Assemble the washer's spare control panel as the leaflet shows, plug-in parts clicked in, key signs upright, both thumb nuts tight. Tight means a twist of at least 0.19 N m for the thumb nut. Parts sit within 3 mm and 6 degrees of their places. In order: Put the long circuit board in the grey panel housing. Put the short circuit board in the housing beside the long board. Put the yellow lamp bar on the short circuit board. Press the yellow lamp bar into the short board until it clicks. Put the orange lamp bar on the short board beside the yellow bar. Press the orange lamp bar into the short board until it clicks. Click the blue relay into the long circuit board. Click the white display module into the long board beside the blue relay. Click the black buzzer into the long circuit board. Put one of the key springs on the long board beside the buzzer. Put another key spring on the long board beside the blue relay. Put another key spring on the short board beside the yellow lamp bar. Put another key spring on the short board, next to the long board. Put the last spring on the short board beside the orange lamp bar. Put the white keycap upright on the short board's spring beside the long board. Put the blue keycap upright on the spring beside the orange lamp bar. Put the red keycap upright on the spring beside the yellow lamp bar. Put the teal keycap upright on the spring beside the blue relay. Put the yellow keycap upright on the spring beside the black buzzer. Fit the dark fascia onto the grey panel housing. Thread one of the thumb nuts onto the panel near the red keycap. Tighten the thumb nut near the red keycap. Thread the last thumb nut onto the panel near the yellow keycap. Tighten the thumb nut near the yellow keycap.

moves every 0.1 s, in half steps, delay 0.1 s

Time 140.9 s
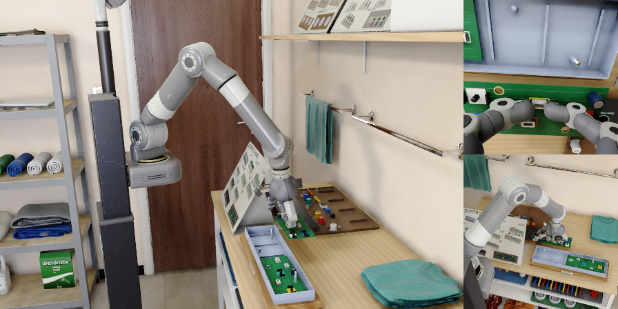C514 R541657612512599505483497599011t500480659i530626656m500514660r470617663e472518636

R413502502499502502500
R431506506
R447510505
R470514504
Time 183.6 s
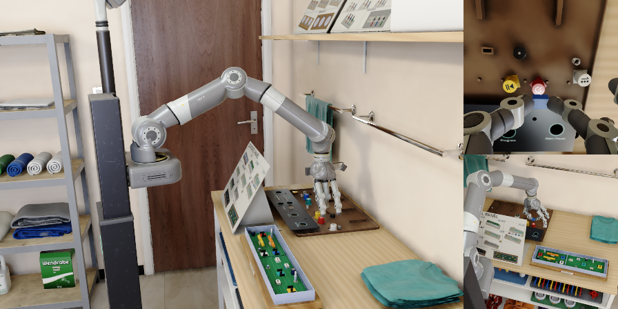C514 R582662665501600495515495401015t500479675i530596676m500518677r470595676e502545702

R448488388
R446488387
R448490388
R448492388
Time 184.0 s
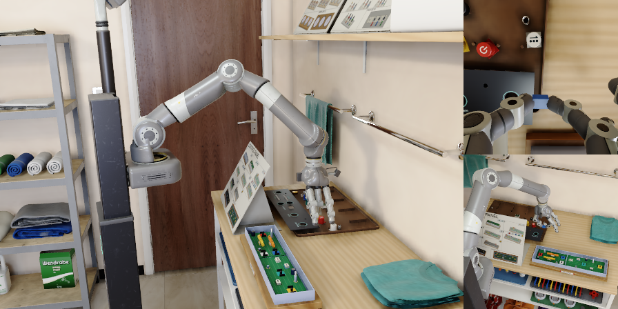C514 R570660640501600495515495401015t500479675i530596676m500518677r470595676e500537690

R448494386
R448498388497502501500
R446498387
R448498388
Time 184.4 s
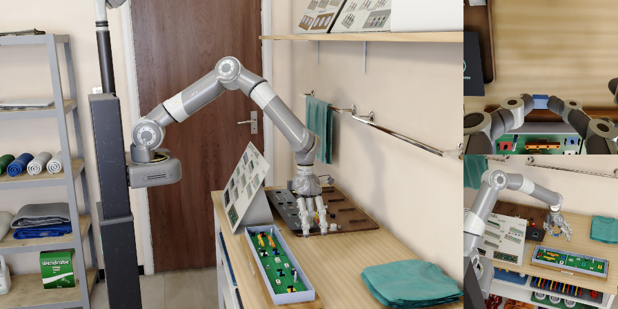C514 R560659618501600495515494401015t500479675i530596676m500518677r470595676e499534676

R448500388
R447502390
R451502396
R455502405
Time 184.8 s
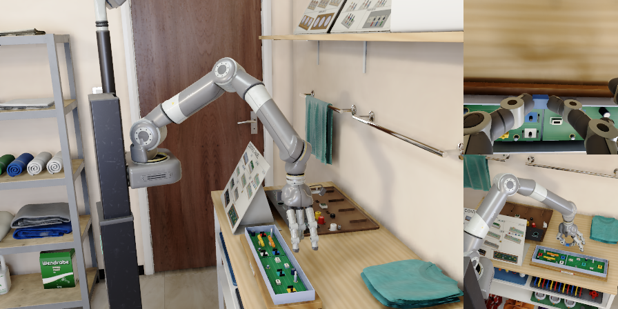C514 R547659590501600494515494401015t500479675i530596676m500518677r470595676e497534661

R461508421
R469514438
R480518458
R489516471498502499500
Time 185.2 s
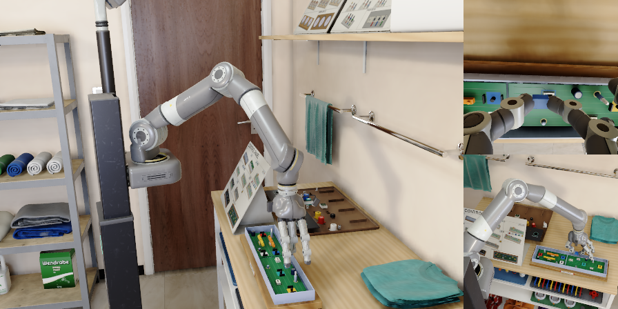C514 R539661573500600494515494401015t500479675i530596676m500518677r470595676e496537648

R492510483
R495506491
R497502497
R498502499
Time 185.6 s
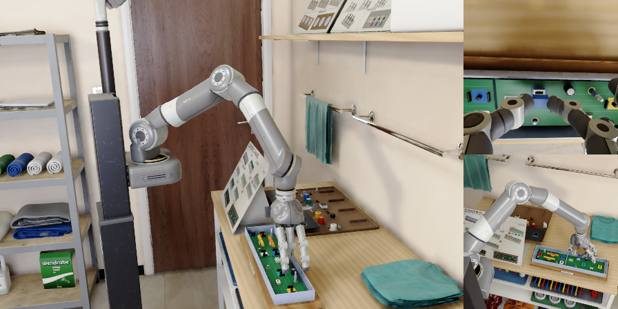C514 R537663570501600494514494401015t500479675i530596676m500518677r470595676e496539645

hold
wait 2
Ri500513493r500514493
Ri500515492r500515492
Ri500515491r500515491
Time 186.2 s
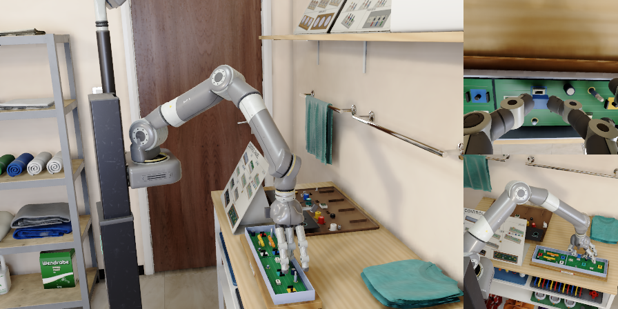C514 R537664570501600494514494401015t500479675i530598674m500518677r470598675e496539645

Ri500514490r500514490
Ri500514490r500514489
Rr500512491
Ri500508494
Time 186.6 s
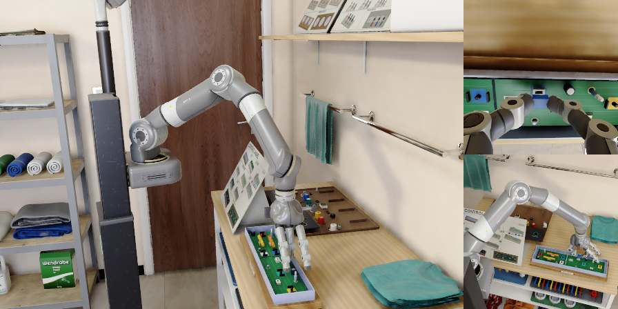C514 R537664570501600494514494401015t500479675i530619662m500518677r470618662e496539645

Rr500504496
hold
hold
R502508501
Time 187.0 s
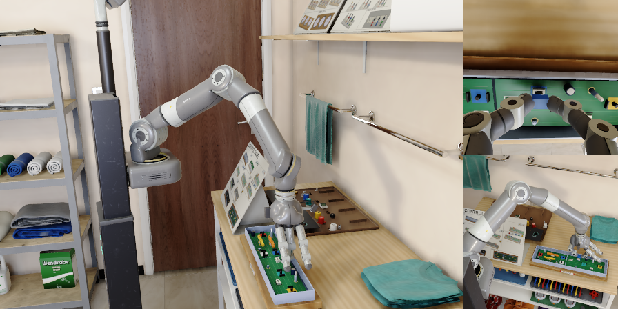C514 R537664570501600494514494401015t500479675i530625657m500518677r470624658e496539645

R502518501502498501500
R500520500
R500516500500500500500
R500512500
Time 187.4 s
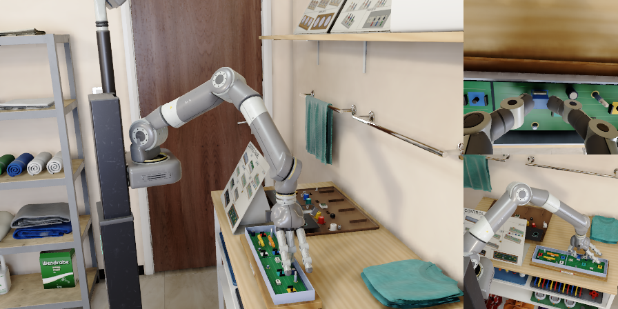C514 R538666570500600494515494401015t500479675i530625657m500518677r470621660e497541644

R500508500
hold
hold
R500508500
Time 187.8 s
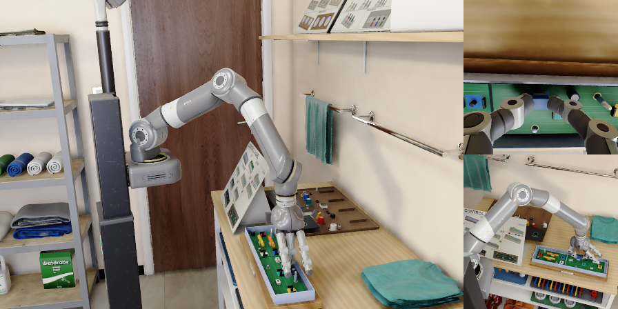C514 R538668570501600494514494401015t500479675i530625657m500518677r470621660e497542644

R500512500
R498518499
R498522499
R498524499
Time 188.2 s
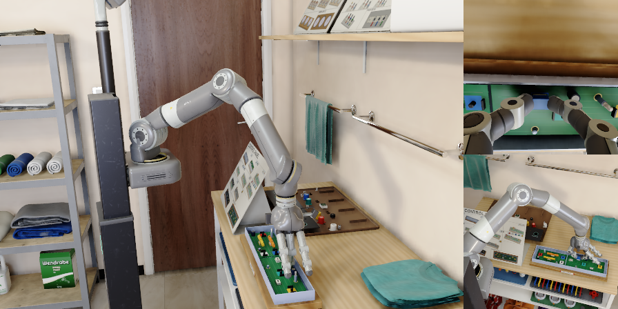C514 R538669570501600494514494401015t500480674i530625657m500518677r470621660e497542643

R500524500
R500530500
R500534500e511520501
Ri500503497
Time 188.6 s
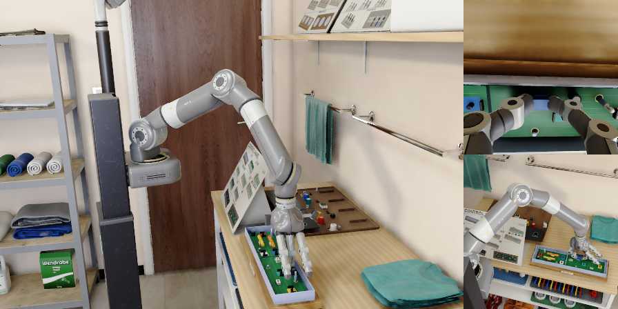C514 R538669570501600494515494401015t500480674i530625657m500518677r470621660e497543643

R500534500
hold
hold
R499526502
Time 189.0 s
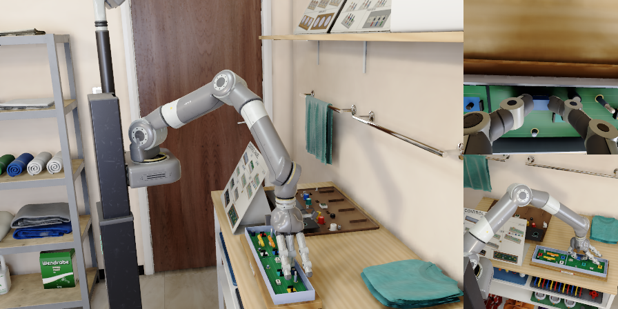C514 R538670570501600494515494401015t500480674i530625657m500518677r470621660e498544643

R499518502
R499510502
R499504502
R499500502
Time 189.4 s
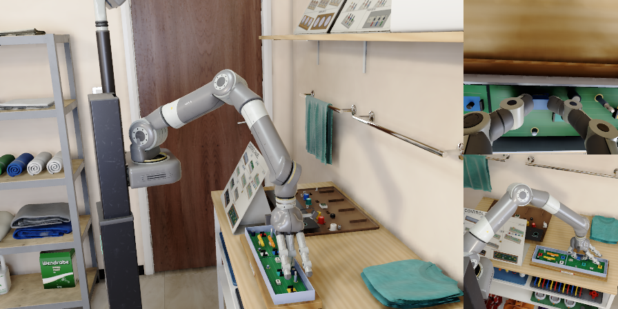C514 R537669570501600494515494401015t500479674i530625657m500517677r470621660e498543644

R499500502
R500500500
R500500500
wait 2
Rt500512496i500501499m500480492r500503498
Rt500499500i500501500m500499500r500501500
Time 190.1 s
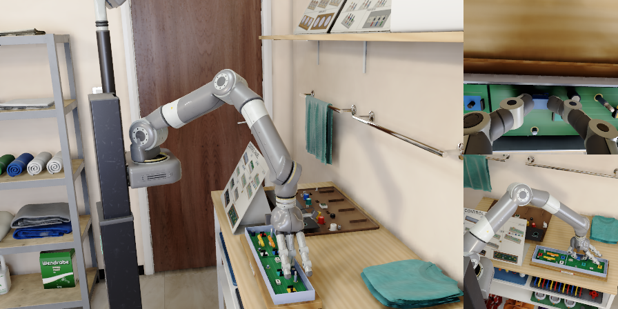C514 R537669570500600494515494401015t500479674i530625657m500517677r470621660e498543644

Rt500499500m500501500
Rt500498500m500502500r500499501
Ri500501499
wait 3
R500492500
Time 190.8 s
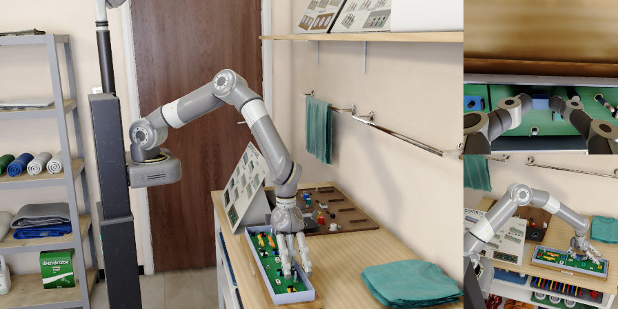C514 R537669570500600494515494401021t500476675i530624658m500520678r470621660e498543644

R500478500
R503460508500498500500
R509444524500492500500m500502500r500501499
R521450551500482500500t500499500m500503500r500502498
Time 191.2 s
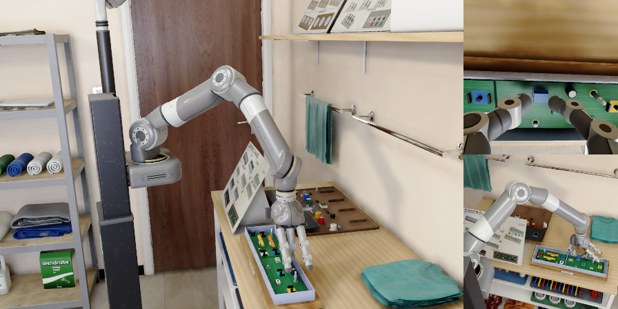C514 R538663571501600494516494401021t500476675i530624658m500520678r470621660e497540645

R534476586499470502500t500499501m500503500r500503497
R543498608499462502500t500498501i500501499
R547502614502462501500r500505496
R544502610502462501500i500502498m500501500
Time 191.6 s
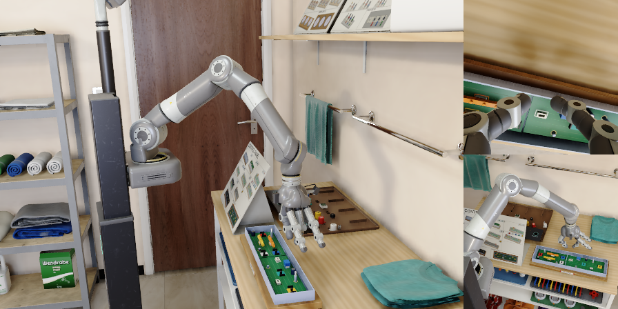C514 R546658591502600494539494408025t500475676i530623658m500523678r470621661e495531656

R544502610500460500500
R545502613500462500500r500501499
R545502613502462501500
R546502611502462501500
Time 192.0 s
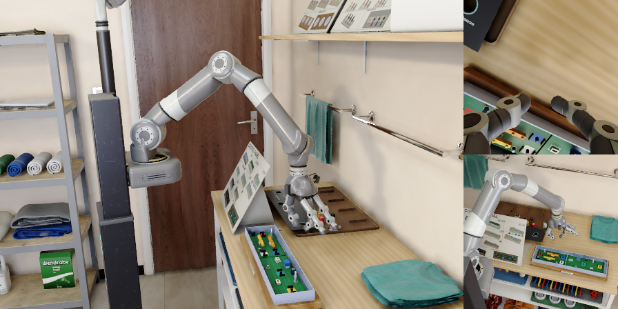C514 R556658616504600495565494424026t500474676i530623659m500524678r470625657e494527667

R547502609500462500500
R546504611500462500500
R544506610500460500500
R544506610502460501500
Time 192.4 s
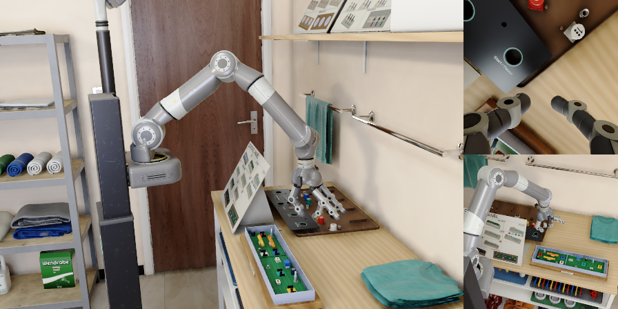C514 R565659638504600496582494444026t500474676i530623659m500524678r470625657e495527677

R544508610502462501500
R546510611500462500500
R545510613501462498500
R544508610501462498500
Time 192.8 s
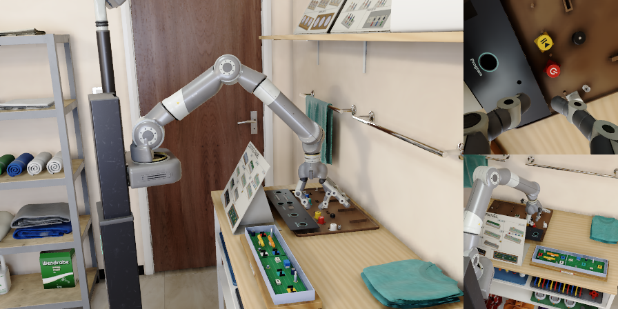C514 R577661666505600498597495475026t500474676i530623659m500524678r470625657e497531685

R544508610500462500500
R544510606500464500500
R539512597503468499500
R533512581503474499500
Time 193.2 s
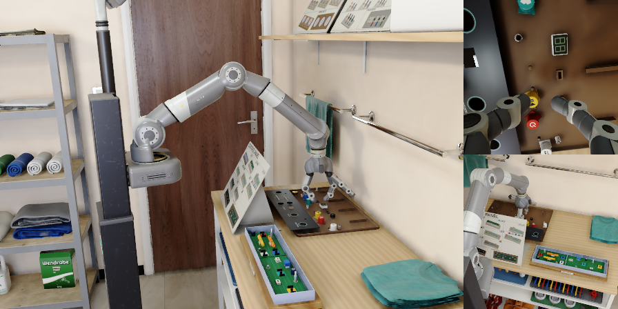C514 R586663690505600500600495503026t500474676i530623659m500524678r470625657e500538693

R527516565501484498500
R520518549500492500500
R512516532
R507510519501500498500
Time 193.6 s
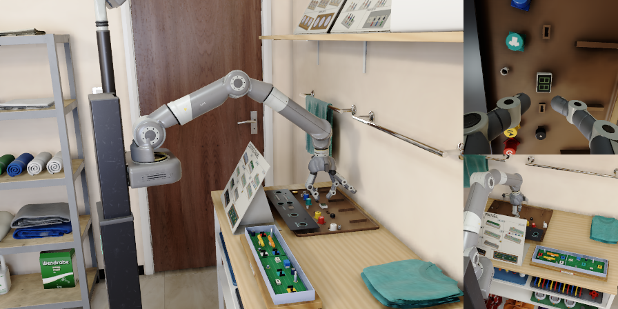C514 R592667703504600500599496514026t500474676i530623659m500524678r470625657e504546698

R504506511
R504504506
hold
R500500500
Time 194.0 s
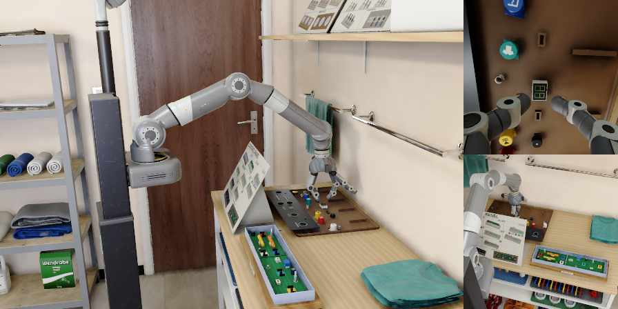C514 R593668706505600501599495514026t500474676i530623659m500524678r470625657e504549700

R499500502
hold
R500500500
hold
hold
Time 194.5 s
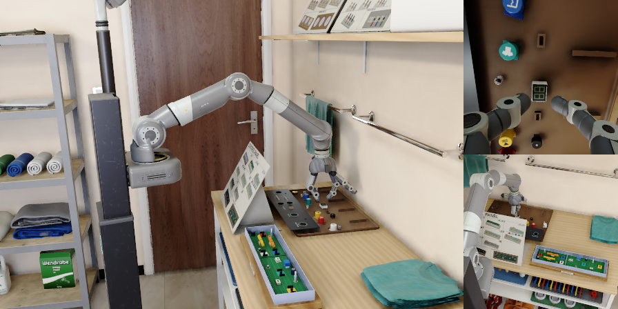C514 R593668706505600501599495514026t500474676i530623659m500524678r470625657e504549700

hold
R500514500t500497500m500502500
R500528500
R500532500m500502500
R500528500
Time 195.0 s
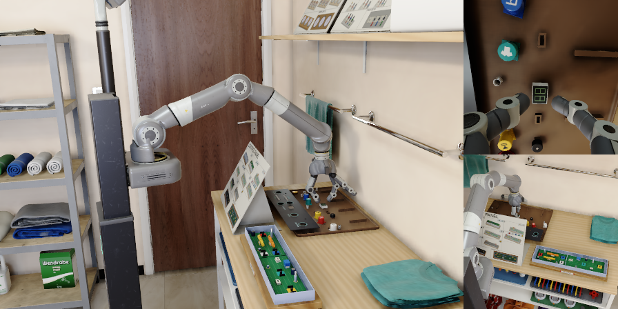C514 R593670706505600501599495514029t500473676i530623659m500525678r470625657e505550700

R500520500
R499512502
R499506502
hold
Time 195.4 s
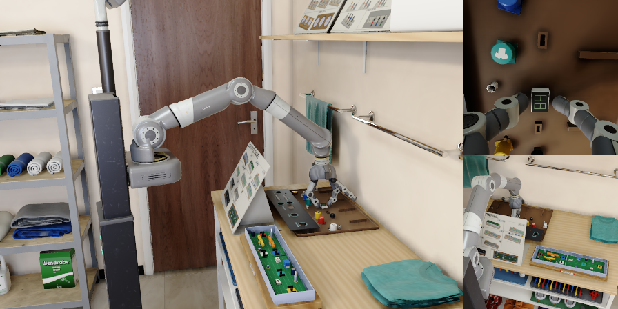C514 R593676706505600501599495514031t500472676i530623659m500526678r470625657e506553700

hold
Rt500504500i500502498m500496500
Rt500505500m500495500
hold
Rt500505500m500495500
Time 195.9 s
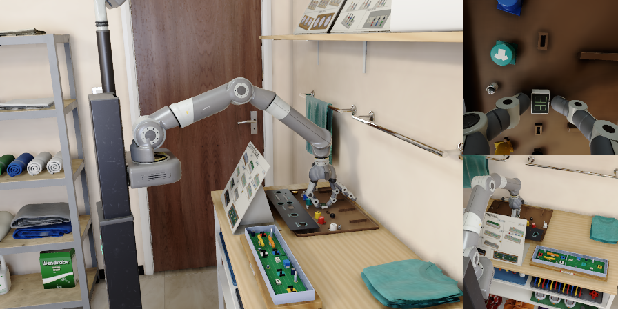C514 R593676706505600501599495514026t500474676i530622659m500524678r470625657e506553700

Rt500505500m500495500
Rt500501500m500499500
Rt500509496i500500499m500485494r500497503
Rt500518492i500497502m500471486r500493506
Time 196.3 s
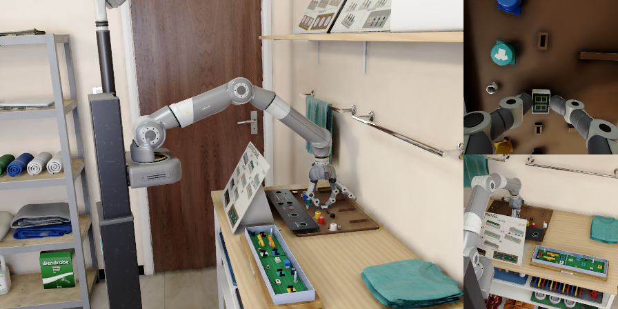C514 R593676706505600501599495514021t500477676i530622659m500521679r470624657e506553700

Rt500525488i500494505m500462479r500493506
Rt500524489i500494505m500463480r500492506
Rt500524489i500495503m500463480r500492506
Ri500496503r500492506
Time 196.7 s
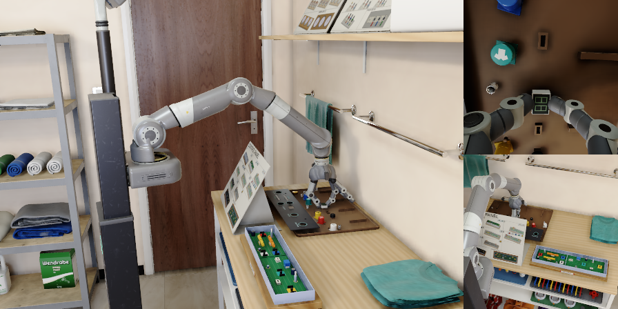C514 R593676706505600501599495514017t500479675i530613667m500519677r470616664e506553700

Ri500496502r500492505
R500498500i500494503r500492505
R500488500
R499474497i500493504r500493504
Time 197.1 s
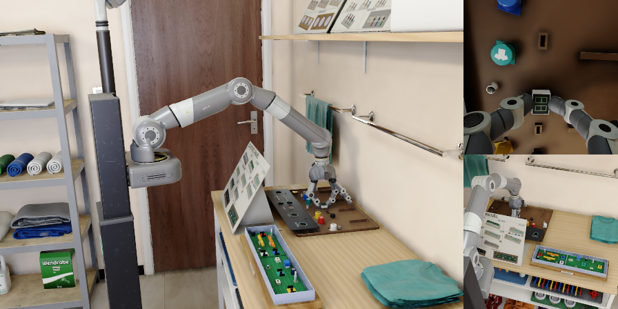C514 R593676706505600501599495514017t500479675i530606671m500519677r470606671e506553700

R495454491i500492504
R489442480
R473454444r500497501e478446481
R455474407i500496501
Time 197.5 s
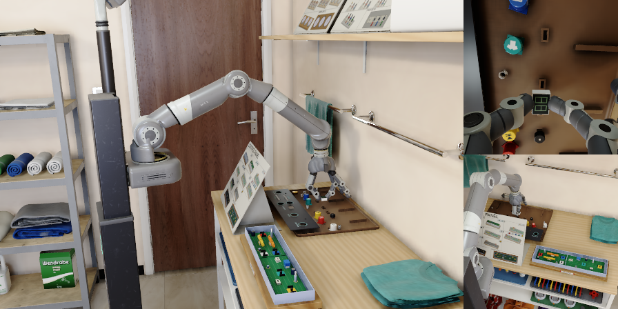C514 R591666702506600501599494514017t500479675i530598675m500519677r470600674e503546699

R446484387i500497501r500497501
R445486385r500496501
R444488387
R443488388
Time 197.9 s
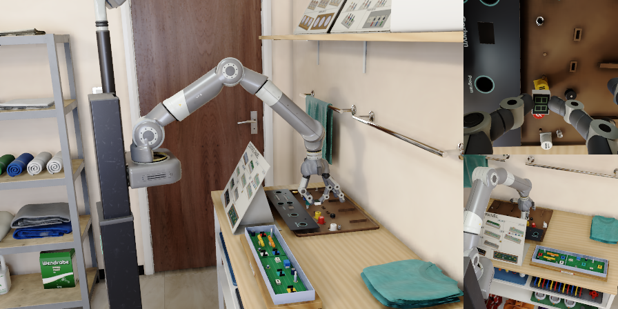C514 R581662681506600501599494514017t500479675i530595676m500519677r470596676e498533688

R446488387500500500500
R446488387
R444490387
R444492387
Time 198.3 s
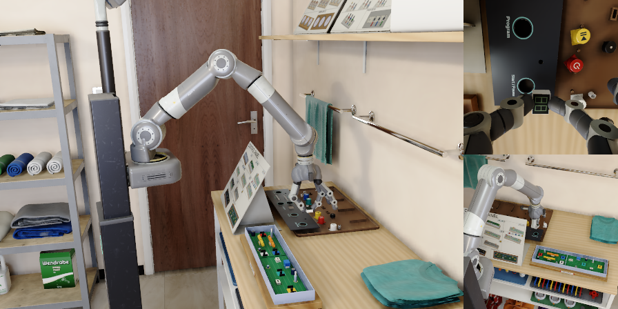C514 R567659652507600501599493514017t500479675i530595676m500519677r470594676e493525675

R444494387
R446496387
R444500387
R444500387498500499500
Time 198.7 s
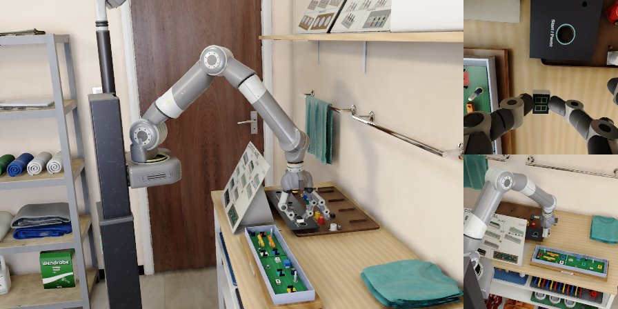C514 R556658630506600501599494514017t500479675i530595676m500519677r470594676e487521661

R444500387
R446498387
R448500393
R451504401
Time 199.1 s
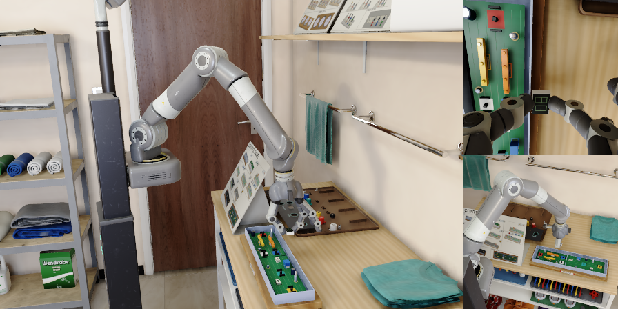C514 R542658602507600501599493515017t500479675i530595676m500519677r470594676e482520647

R459508416
R467512432
R475518453
R485516469
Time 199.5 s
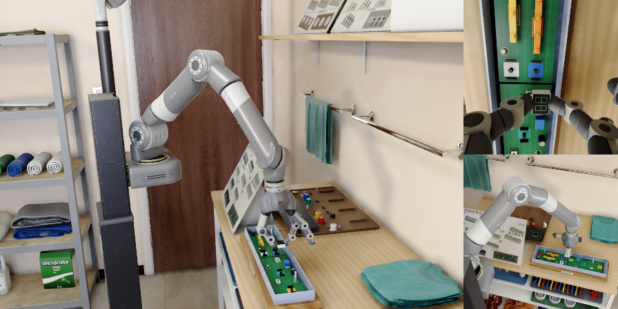C514 R534660585507600501599493515017t500479675i530595676m500519677r470594676e479523636

R492512483
R495508491
R497504497
hold
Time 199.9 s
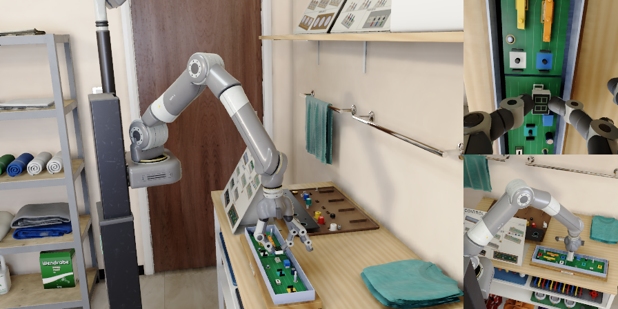C514 R531663580507600501599493514017t500479675i530595676m500519677r470594676e478526632

R500500500
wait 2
R498508499
R498516499
R498520499
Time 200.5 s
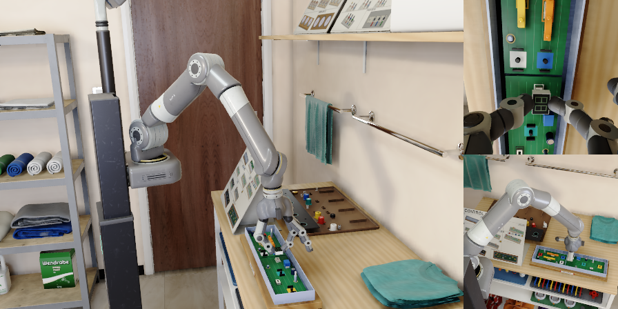C514 R531664580507600500599493514017t500479675i530595676m500519677r470594676e479526632

R500518500
R499512502
R500506500499500497500
hold
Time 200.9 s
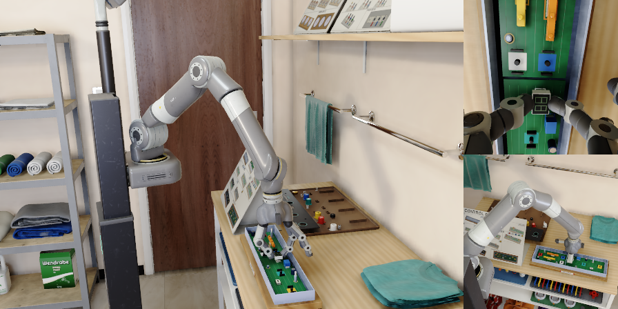C514 R531668580507600500599493514017t500479675i530595676m500519677r470594676e480528631

R500504500500500500500
hold
hold
R500506500
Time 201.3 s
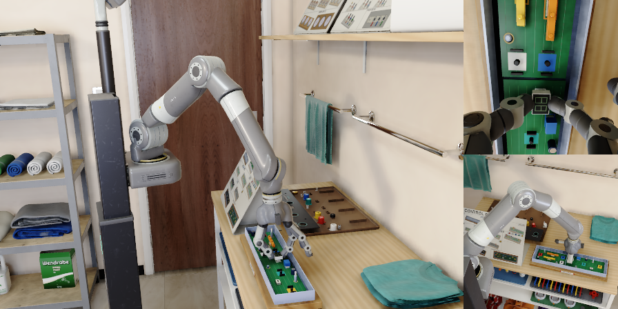C514 R531668580507600500599493514017t500479675i530595676m500519677r470594676e479528631

R500512500
R500516500
R499520502
R499524502
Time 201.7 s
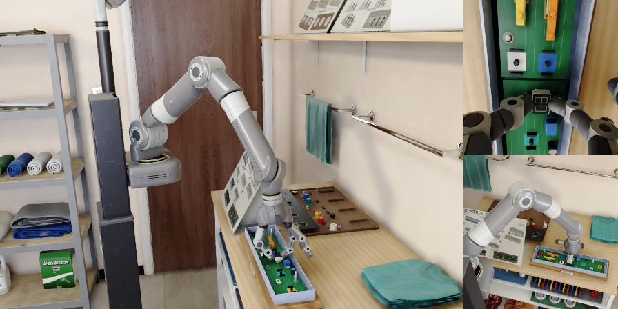C514 R531669580508600500599492514017t500479674i530595676m500519677r470594676e480528630

R500526500
R500528500
R500532500
R502534501
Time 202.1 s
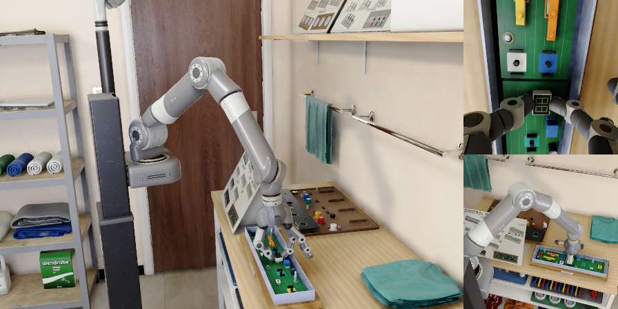C514 R531670580507600500599493514017t500480674i530595676m500520677r470594676e480529630

hold
hold
hold
R499526502
R499518502
